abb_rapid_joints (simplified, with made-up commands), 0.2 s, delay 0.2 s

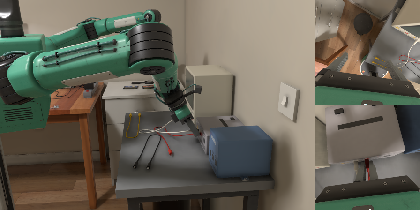R joints 108 38 -125 110 -118 63 -82, 638 -219 51, 48 -14 -86, -28 -96 0, 10. L joints 107 42 -93 88 -78 99 -134, 639 254 252, 0 0 -100, 0 -100 0, 110. Torso joints 551. Base. Camera 189 -1093 470, 31 90 -30, 94 -33 -2
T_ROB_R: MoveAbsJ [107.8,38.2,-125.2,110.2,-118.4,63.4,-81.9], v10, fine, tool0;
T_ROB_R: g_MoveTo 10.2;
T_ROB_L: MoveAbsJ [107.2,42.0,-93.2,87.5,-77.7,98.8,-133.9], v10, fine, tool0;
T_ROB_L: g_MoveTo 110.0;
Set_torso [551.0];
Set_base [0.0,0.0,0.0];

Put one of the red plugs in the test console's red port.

T_ROB_R: g_MoveTo 24.2;
T_ROB_L: MoveAbsJ [107.2,42.1,-93.1,87.6,-77.7,98.9,-133.9], v10, fine, tool0;
Set_base [-0.3,0.0,0.0];
